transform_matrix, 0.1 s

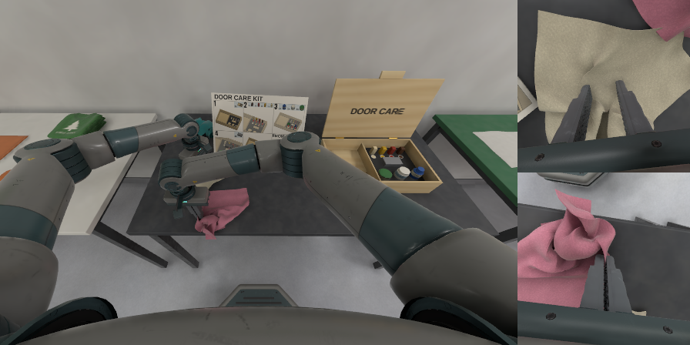R 433 228 30, 3 0 -100, 0 100 0, 2. L 652 256 14, -1 0 -100, -91 42 1, 37. Base. Head 0 52. Camera 127 1 682, 62 0 -79, 0 -100 0
right matrix: -1.000 0.002 0.025 0.433 0.002 1.000 -0.002 0.228 -0.025 -0.002 -1.000 0.030; gripper: 0.002
left matrix: -0.420 -0.907 -0.009 0.652 -0.907 0.420 -0.003 0.256 0.006 0.007 -1.000 0.014; gripper: 0.037
base: 0.000 0.000 0.000
head: 0.000 0.906

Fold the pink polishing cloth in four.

right matrix: -1.000 0.002 -0.021 0.416 0.002 1.000 -0.003 0.228 0.021 -0.003 -1.000 0.031; gripper: 0.000
left matrix: -0.425 -0.905 0.001 0.655 -0.905 0.425 0.001 0.260 -0.002 0.000 -1.000 -0.006; gripper: 0.036
